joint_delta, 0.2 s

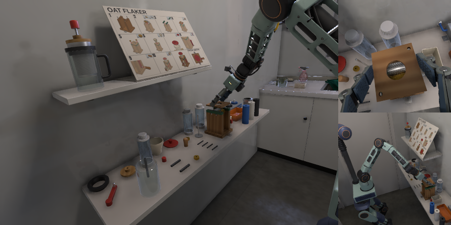R joints -16 38 -57 108 89 46 87, 616 -214 194, 64 1 -77, 1 -100 0, 91. Torso joints 355. Base. Camera 108 597 480, 71 -62 -33, -68 -73 -11

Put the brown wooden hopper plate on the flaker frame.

R500502506508517491480491
